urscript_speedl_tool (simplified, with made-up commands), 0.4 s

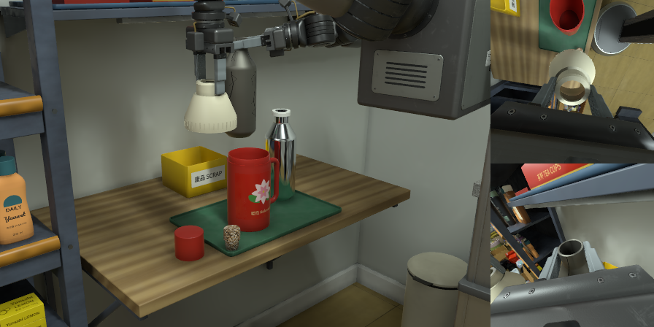R -18 141 1368, -98 17 8, 8 0 100, 42. L -74 202 1112, 0 100 1, 62 1 -78, 58. Base. Camera 588, 0 32 95, 100 0 0

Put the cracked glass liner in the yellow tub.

right: speedl(in_tool([-0.104, 0.130, 0.176, 0.03, 0.00, 0.00]), a=5)
right: rq_move(176)
left: speedl(in_tool([0.000, 0.000, 0.000, 0.00, 0.00, 0.00]), a=5)
left: rq_move(148)
set_base([0.000, 0.000, 0.000])
